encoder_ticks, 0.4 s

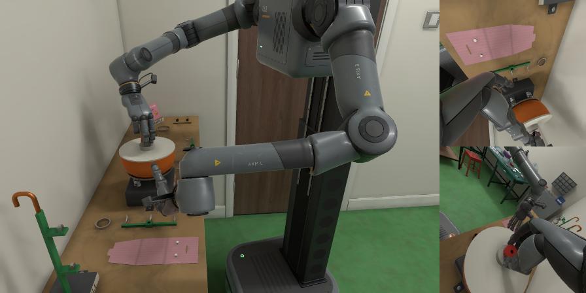R joints 60 41 -67 92 100 -60 -53, 527 0 213, 0 -1 -100, -25 97 -1, 25, tips 17 25 123, 25 66 125, 6 66 124, -14 43 56. L joints 1 43 -16 95 99 -60 105, 510 187 151, 31 -95 10, 2 11 99, 96, tips 17 13 122, 29 -106 123, 6 -107 124, -18 -107 121. Torso joints 802. Base. Camera 505 837 579, -22 -87 -44, -97 25 0
2730,2514,1284,3090,3186,1366,1440,25,17,25,123,25,66,125,6,66,124,-14,43,56,2060,2541,1861,3129,3175,1371,3247,96,17,13,122,29,-106,123,6,-107,124,-18,-107,121,802,0,0,2048

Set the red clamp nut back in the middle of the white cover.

2616,2593,1263,3293,2692,1524,2178,10,20,50,115,24,52,120,6,55,120,-13,43,56,2060,2541,1861,3129,3175,1371,3247,96,18,14,121,29,-106,124,6,-107,124,-18,-107,121,802,0,0,2048
